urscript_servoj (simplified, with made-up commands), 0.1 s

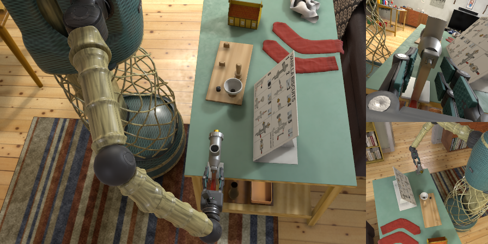R joints 87 71 32 77 12 -87 33, 511 -541 110, 1 99 -13, 100 -1 -2, 42. Torso joints 752. Base. Camera 568 -1109 1489, -12 50 -86, 99 9 -9
servoj([1.5221, 1.2452, 0.5547, 1.3381, 0.2176, -1.5125, 0.5690])
rq_move(159)
set_torso([0.752])
set_base([0.000, 0.000, 0.0000])

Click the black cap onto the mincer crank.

servoj([1.5282, 1.2493, 0.5531, 1.3388, 0.2141, -1.5146, 0.5730])
set_base([0.000, 0.000, -0.0007])
